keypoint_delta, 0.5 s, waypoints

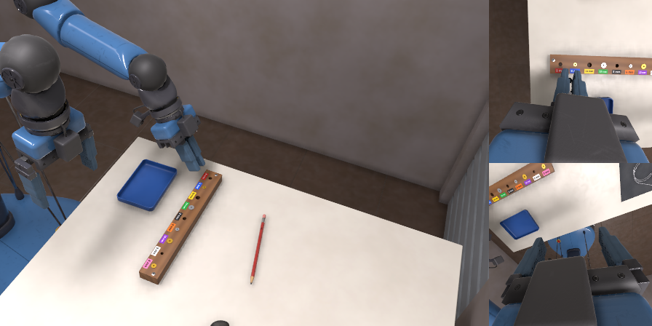R -261 595 536, 0 100 0, -55 0 -84, 94. L -66 758 745, 43 87 -25, -51 0 -86, 9. Camera 832, 4 71 70, 100 -6 0

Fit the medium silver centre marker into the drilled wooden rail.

R500500500 L534523504505499509496499494
